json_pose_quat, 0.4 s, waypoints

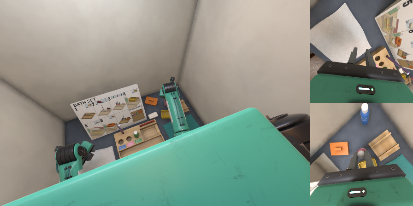R 584 -306 139, 33 -17 -93, -47 -88 -1, 22. L 375 255 158, 21 0 -98, 70 -69 15, 26. Base. Head -21 57. Camera 117 -25 889, 51 -20 -84, -36 -93 0
{"right": {"position": [0.584, -0.306, 0.139], "rotation": [0.042, 0.952, -0.241, 0.185], "gripper": 0.022}, "left": {"position": [0.375, 0.255, 0.158], "rotation": [0.042, 0.916, 0.389, 0.095], "gripper": 0.026}, "base": [0.000, 0.000, 0.000], "head": [-0.370, 0.994]}

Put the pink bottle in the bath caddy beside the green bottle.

{"right": {"position": [0.560, -0.253, 0.215], "rotation": [0.028, 0.967, -0.167, 0.188], "gripper": 0.000}}
